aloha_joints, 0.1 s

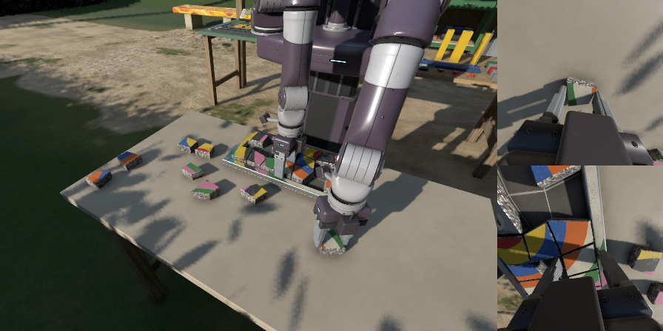R joints -36 52 32 89 0 7 -52, 346 21 842, 0 0 -100, 100 -3 0, 74. L joints 3 72 10 73 0 25 32, 523 213 835, 0 0 -100, 57 -82 0, 51. Torso joints 827. Base. Camera 890 214 1322, -66 -39 -64, -51 86 -1
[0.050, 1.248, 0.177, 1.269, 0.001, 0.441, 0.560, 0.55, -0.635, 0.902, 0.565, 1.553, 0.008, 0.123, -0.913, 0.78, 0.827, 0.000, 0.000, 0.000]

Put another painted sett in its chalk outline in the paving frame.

[0.051, 1.245, 0.178, 1.271, 0.002, 0.441, 0.559, 0.41, -0.634, 0.899, 0.565, 1.555, 0.009, 0.124, -0.914, 0.78, 0.827, 0.000, 0.000, 0.000]
